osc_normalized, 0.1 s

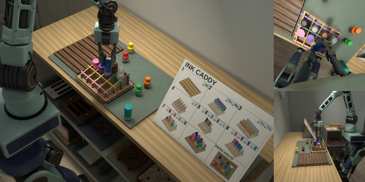R 431 31 956, 1 1 -100, 70 -71 0, 30. Base. Camera -274 -828 1910, 51 48 -71, 72 -69 5

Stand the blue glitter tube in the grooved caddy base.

[-0.001, -0.003, -0.057, 0.000, 0.000, 0.000, 1.00, 0.000, 0.000, 0.000]
